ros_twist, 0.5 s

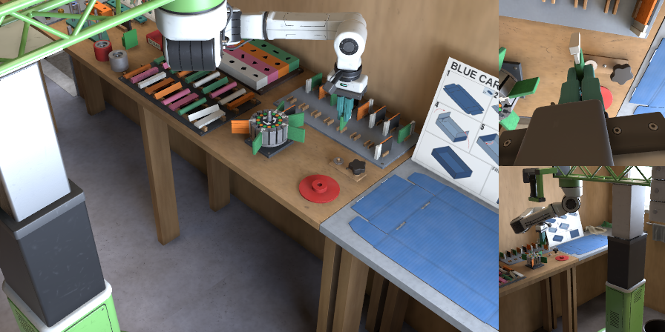R 750 -94 124, 0 -2 -100, 30 -95 2, 7. Base. Camera -415 -911 1161, 53 54 -65, 70 -71 -1

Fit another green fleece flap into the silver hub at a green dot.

twist: {linear: {x: -0.219, y: 0.153, z: 0.002}, angular: {x: -0.10, y: 0.00, z: 1.29}}
gripper: {position: 0.000}
cmd_vel: {linear: {x: 0.000, y: 0.000}, angular: {z: 0.000}}
